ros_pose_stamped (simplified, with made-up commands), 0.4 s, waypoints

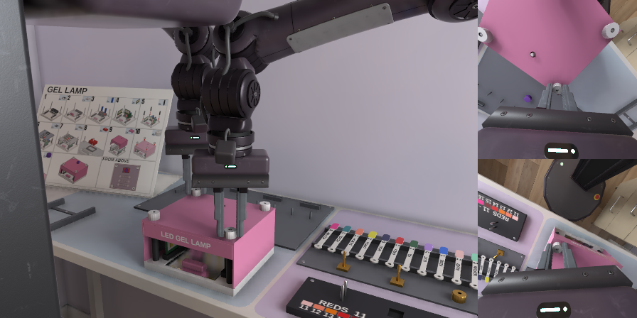R 239 -2 105, 1 1 -100, -65 76 0, 19. L 337 171 105, 0 0 -100, -71 70 0, 19. Base. Camera -205 -376 375, 75 61 -27, 63 -78 1
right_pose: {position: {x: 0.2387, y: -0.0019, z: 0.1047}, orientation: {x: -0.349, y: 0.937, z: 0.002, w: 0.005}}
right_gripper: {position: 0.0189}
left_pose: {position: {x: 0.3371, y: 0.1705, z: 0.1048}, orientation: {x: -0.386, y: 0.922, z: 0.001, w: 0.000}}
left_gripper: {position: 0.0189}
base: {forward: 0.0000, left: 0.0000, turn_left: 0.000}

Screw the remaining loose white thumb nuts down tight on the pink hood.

right_pose: {position: {x: 0.2388, y: -0.0018, z: 0.1042}, orientation: {x: -0.350, y: 0.937, z: 0.002, w: 0.005}}
right_gripper: {position: 0.0339}
left_pose: {position: {x: 0.3373, y: 0.1706, z: 0.1051}, orientation: {x: -0.387, y: 0.922, z: 0.002, w: 0.000}}
left_gripper: {position: 0.0339}
base: {forward: 0.0000, left: -0.0001, turn_left: 0.000}
